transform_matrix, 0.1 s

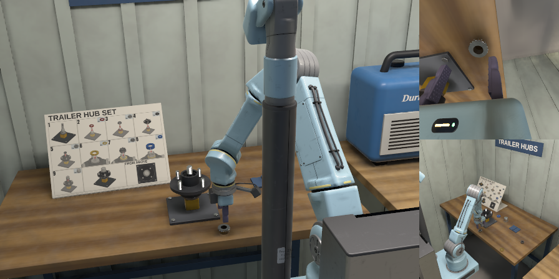R 416 190 65, 0 0 -100, -100 0 0, 67. Base. Camera -688 385 791, 91 -13 -39, -16 -99 -4
matrix: 0.003 -1.000 -0.002 0.416 -1.000 -0.003 0.000 0.190 0.000 0.002 -1.000 0.065; gripper: 0.067
base: 0.000 0.000 0.000

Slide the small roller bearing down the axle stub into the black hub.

matrix: -0.001 -1.000 -0.002 0.416 -1.000 0.001 -0.001 0.190 0.001 0.002 -1.000 0.063
